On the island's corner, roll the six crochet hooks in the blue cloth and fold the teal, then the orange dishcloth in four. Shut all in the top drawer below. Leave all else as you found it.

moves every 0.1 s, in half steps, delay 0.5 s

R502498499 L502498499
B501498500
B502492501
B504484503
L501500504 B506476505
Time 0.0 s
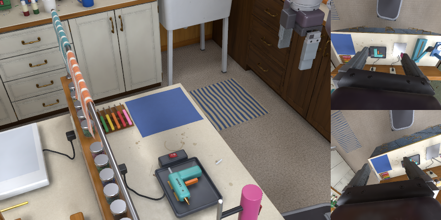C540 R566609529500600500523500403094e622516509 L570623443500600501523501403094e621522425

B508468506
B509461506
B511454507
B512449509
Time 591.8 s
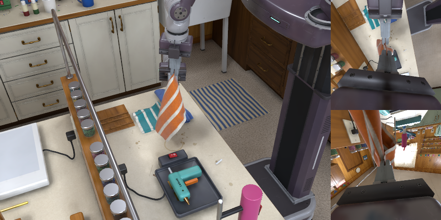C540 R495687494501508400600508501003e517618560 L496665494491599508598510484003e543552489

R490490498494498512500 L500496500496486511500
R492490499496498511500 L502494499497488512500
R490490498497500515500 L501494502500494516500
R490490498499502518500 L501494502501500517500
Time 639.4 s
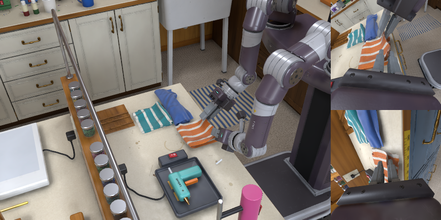C540 R524738516432568473563573526015e573632546 L532737496460547579585552513016e572644460

R511496507 L511494494
R511494507 L512494493
R512494506 L512494493
R512494506 L512494493
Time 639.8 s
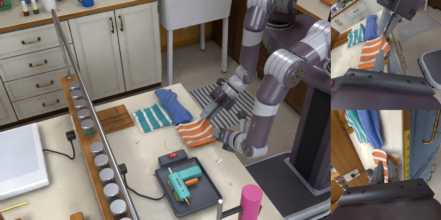C540 R525737516432568472563573525015e574631546 L533736496460547579585552513016e573643459

R512494506 L514494492
R512492506 L514492492
R512490506500500500503 L513490494
R511490507 L513488494
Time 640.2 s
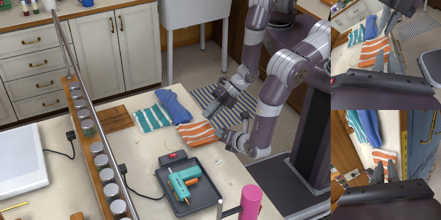C540 R527736517432568473563573525015e575630546 L535735494460547579585552513016e574642457

R509488508 L515486493500500500504
R510484510 L516484495
R512482511500500500504 L516480495
R512480511 L516476495
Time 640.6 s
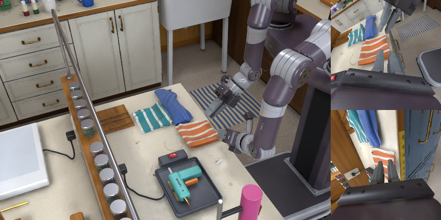C540 R529735518432568473563573526018e577629546 L538734492460547579585552513016e576641455

R512476511 L519476495500500500504
R513476513 L521474494
R509482511 L516480495
R505492506 L507490499
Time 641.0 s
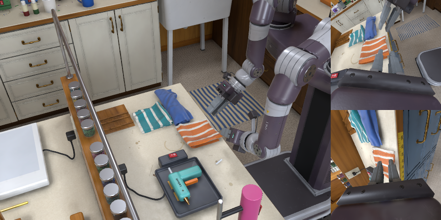C540 R531732520432568473563573526022e578625548 L541731490459547578585552513020e578637454

R500498503500500500503
hold
R501498502
hold
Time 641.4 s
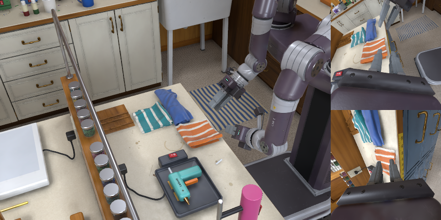C540 R534728522432568473563573526022e580622549 L545726488459547578585552513024e581633452

hold
hold
hold
B496500500
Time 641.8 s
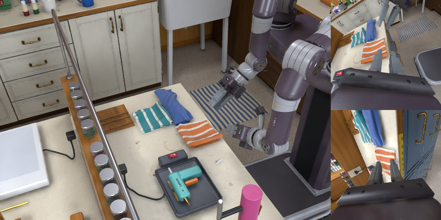C540 R534728522432568473563573526025e580621549 L545726488459547578585552513024e581632452

L501498502 B486500500
B471500500
B457500500
B447500500
B442500500
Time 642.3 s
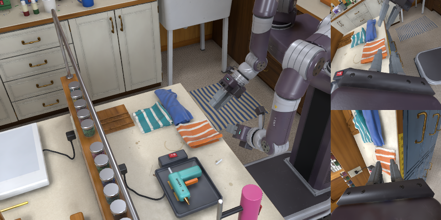C540 R534728522432568473563573526025e581621550 L545726488459547579585552513024e582632452

R498500501 B441500501
B446500501
B455500500
B467500500
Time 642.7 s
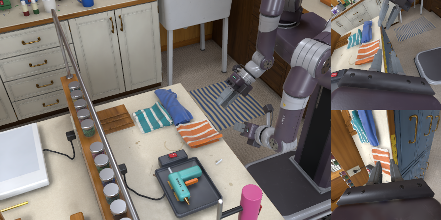C540 R547728527432568473563573526025e597620556 L558726493460547579585552513024e597632458

B482500500
hold
hold
hold
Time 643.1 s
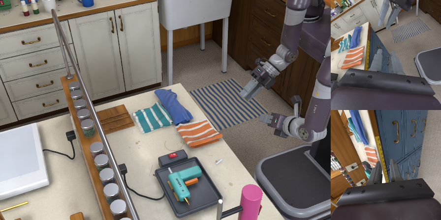C540 R570727535432568472563573526025e618621564 L581726502459547578584552513024e619632466

hold
hold
hold
hold
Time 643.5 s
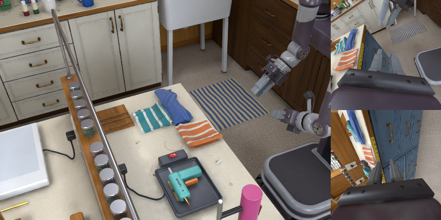C540 R576727538432568472563573526025e622621566 L588726504459547578584552513024e623632468

hold
R488520507
R478540510500500503500
R472548513498500504500e464552488
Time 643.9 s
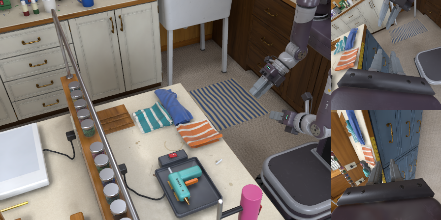C540 R576727538432568473563573526025e622621566 L587726504459547578585552513024e623632468

R472548513e463550489 Le499500498
R473548511498500501500
R472546510497500503503
R472546510498500504500
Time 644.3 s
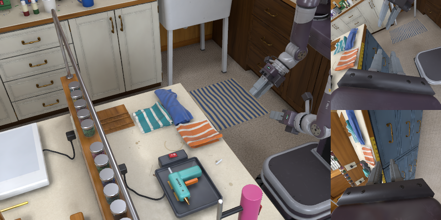C540 R574731538432568473563573526025e619625565 L587726504459547578585552513024e623632468

R472544510
R472542507500500503500
R471542505
R470542504498500501500
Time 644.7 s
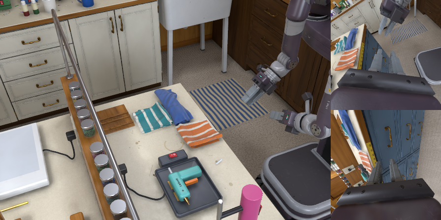C540 R567741540431566472562575525025e612636564 L587726504459547578585552513024e623632468

R468540505497500503500
R470538504
R470540504
R468538502500500503500
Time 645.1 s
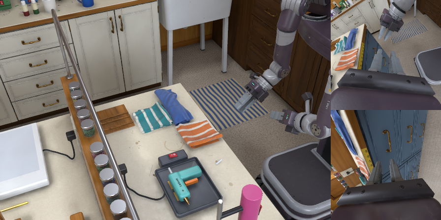C540 R561751541429565472560576524025e607647564 L587726504459547578585552513024e623632468

R469538499
R469536499
R466536499498500501500
R466534499
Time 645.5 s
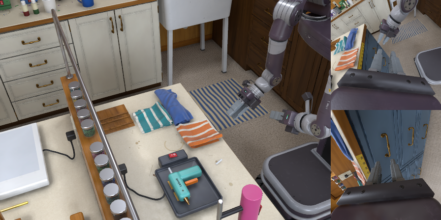C540 R554761542428564471559577524028e603657566 L587726504459547578585552513024e623632468

R470532498
R482518499
hold
R500496500500500503500
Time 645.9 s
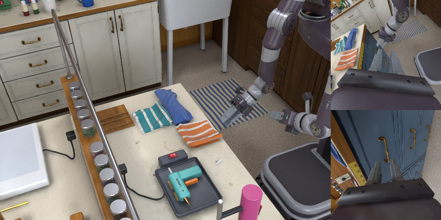C540 R547768541428563471558578524028e600665568 L587726504459547578585552513024e623632468

R503498500
R503498500500500500500
R501498502
R498500501
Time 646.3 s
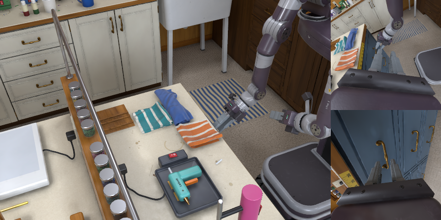C540 R541775541427562471558578523028e598673569 L587726504459547578585552513024e623632468

R492506496
R484512493500500500497
R481516492
R479516493
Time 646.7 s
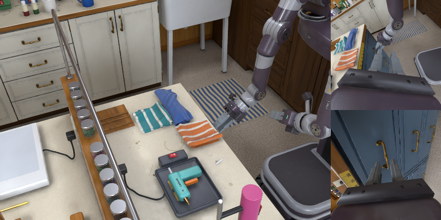C540 R541775541427562471557579523028e598673569 L587726504459547578585552513024e623632468

R479514493
R481514492
R485510494
R490508498
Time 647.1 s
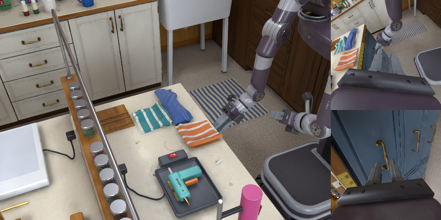C540 R538777539427562471557579523025e597676569 L587726504459547578585552513024e623632468

R490506498
R492508499
R490506498
R490506498500498500497e505516509
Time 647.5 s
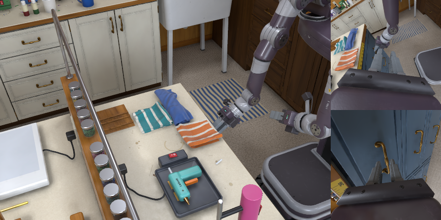C540 R534780538427562471557579523025e597680570 L587726504459547578585552513024e623632468

R492506496
R493506498500500500500
R496504498
hold
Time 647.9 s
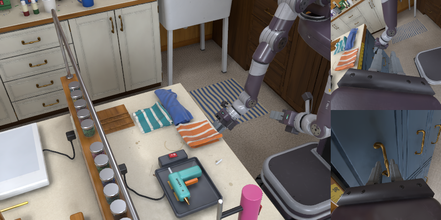C540 R531783537427562471557579523025e596684570 L587726504459547578585552513024e623632468

hold
R503498503500500500493
hold
hold
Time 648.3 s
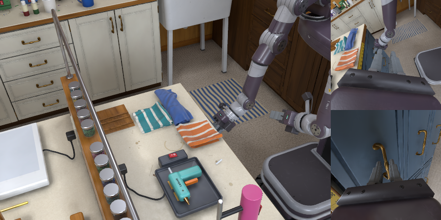C540 R529785536427562471557578523022e597687571 L587726504459547578585552513024e623632468

R500496500500500500494
hold
hold
R500496500498500501491
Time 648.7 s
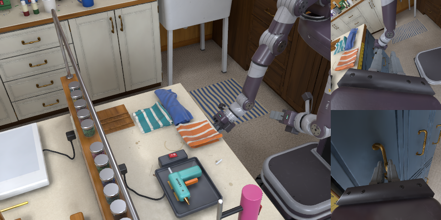C540 R529785536427562471557578523015e597687571 L587726504459547578585552513024e623632468

hold
hold
hold
hold
